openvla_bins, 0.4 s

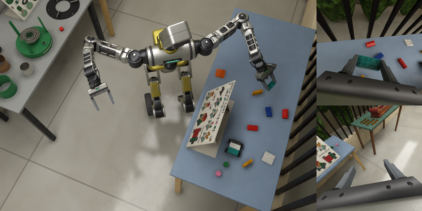R -303 -1 1783, 38 91 20, -90 40 -14, 82. L 703 -129 1948, 55 75 37, -71 65 -26, 62. Base. Camera 1914, -4 -42 -91

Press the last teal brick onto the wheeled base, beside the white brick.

128 128 128 128 128 128 191 88 180 104 131 152 180 121 128 128 128
